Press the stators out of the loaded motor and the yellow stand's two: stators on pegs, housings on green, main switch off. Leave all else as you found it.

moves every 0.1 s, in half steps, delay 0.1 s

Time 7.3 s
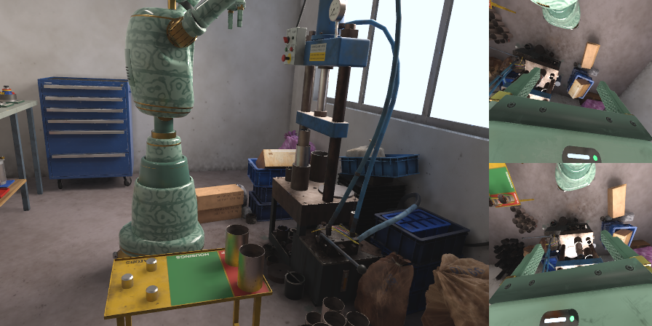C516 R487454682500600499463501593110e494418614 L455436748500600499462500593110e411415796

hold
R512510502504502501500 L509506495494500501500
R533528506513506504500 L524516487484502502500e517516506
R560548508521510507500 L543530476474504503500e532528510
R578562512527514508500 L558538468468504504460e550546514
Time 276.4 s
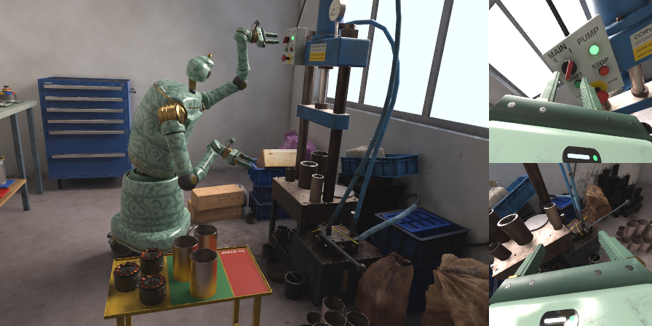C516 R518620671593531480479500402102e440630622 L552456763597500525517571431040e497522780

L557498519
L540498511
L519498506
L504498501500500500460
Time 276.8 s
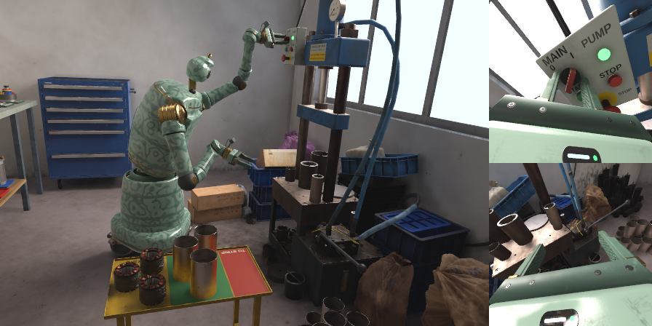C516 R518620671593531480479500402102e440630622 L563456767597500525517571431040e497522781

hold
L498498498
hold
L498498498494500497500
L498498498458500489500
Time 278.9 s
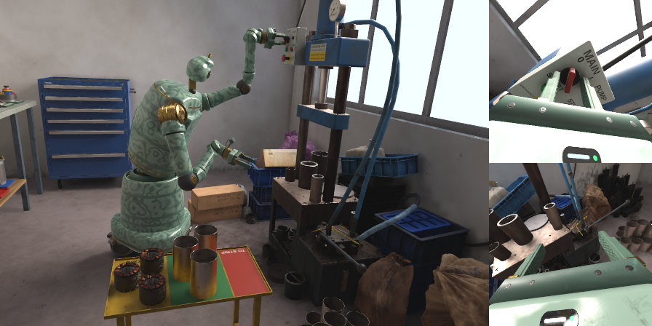C516 R518620671593531480479500402102e440630622 L563456767597500525517427433040e503527767

hold
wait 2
L473498493
L448498487
L421498482
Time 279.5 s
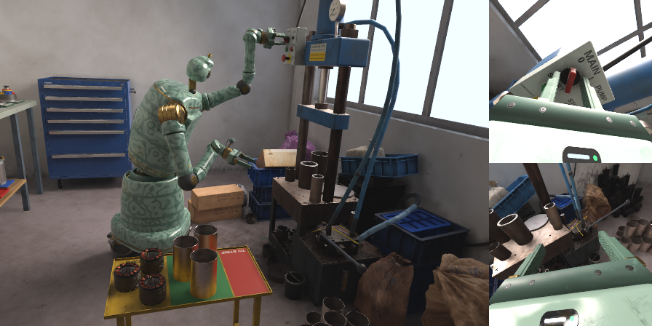C516 R518620672593531480479500402102e440630622 L561456767597500525517427434040e503527766

L411498480498500500540
L421498482498500500540
L440498488500500500540
L467500494500498502540
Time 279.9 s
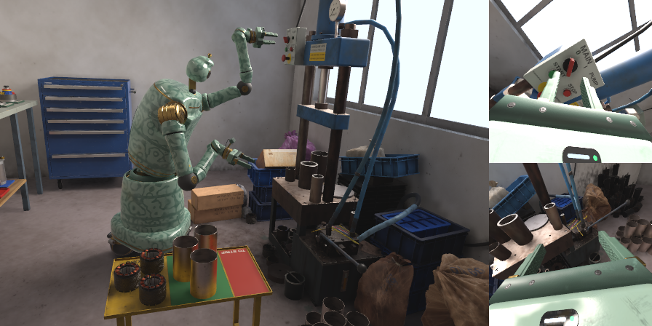C516 R518620671593531480479500402102e440630622 L545456762597499524516427434040e504527758

L488498498500498502540
L498498498500500500530
hold
hold
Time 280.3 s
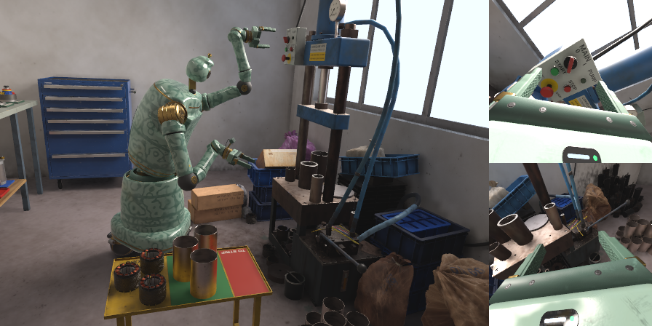C516 R518620671593531480479500402102e440630622 L541456761597500525517427434110e503526755

hold
hold
hold
hold
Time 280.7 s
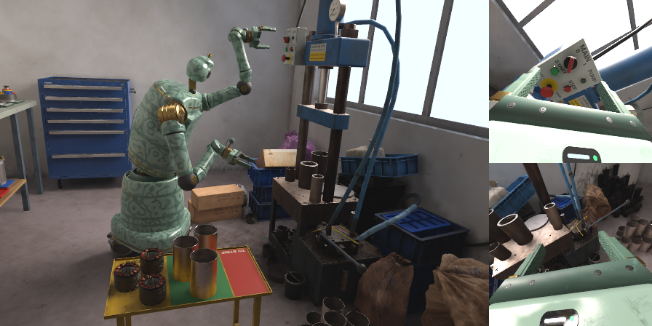C516 R518620671593531480479500402102e440630622 L541456762597500524516427434110e503527755

hold
hold
hold
hold
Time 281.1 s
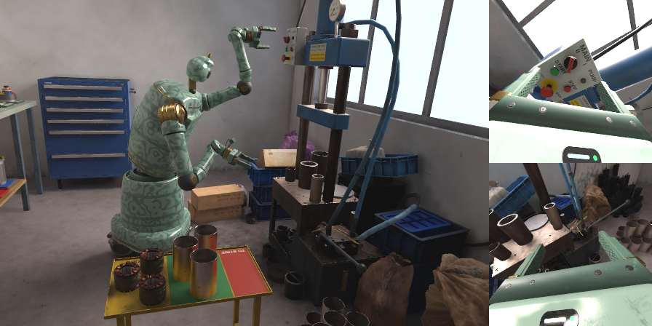C516 R518620671593531480479500402102e440630622 L541456762597500524516427434110e503527755

done
